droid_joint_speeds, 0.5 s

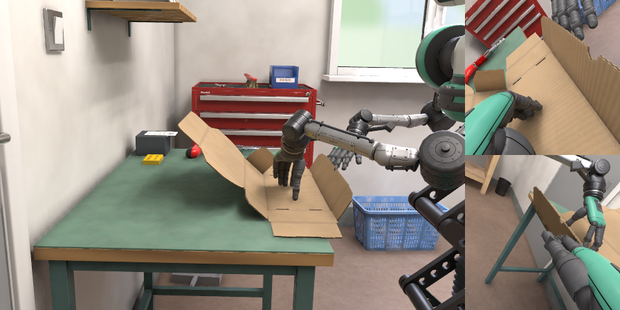R joints -20 43 0 130 74 -54 -41, 327 -144 788, 5 28 -96, 51 82 26, 29, tips 56 104 74, 27 143 97, 4 153 102, -17 144 98, -38 116 92. L joints 48 21 -42 81 70 -76 -54, 518 27 796, 2 -2 -100, -5 100 -2, 96, tips 15 10 123, 21 -106 124, 2 -107 125, -12 -107 121, -28 -104 102. Torso joints 234. Base. Camera 624 1190 1152, 5 -97 -22, -100 -6 2

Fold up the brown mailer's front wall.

[0.66, 0.08, -0.32, -0.06, -0.28, -0.45, 0.59, 0.69, 0.000, 0.000, 0.000, 0.000, 0.000, 0.000, 0.000, 0.000, 0.000, -0.002, 0.001, -0.002, -0.004, 0.010, -0.013, 0.00, 0.00, 0.00, 0.00, 0.00, 0.00, 0.00, 0.00, 0.002, 0.000, 0.001, 0.000, 0.000, 0.000, 0.002, 0.001, 0.001, 0.000, 0.000, 0.000, 0.000, 0.000, 0.000, 0.000, 0.000, 0.000, 0.000]
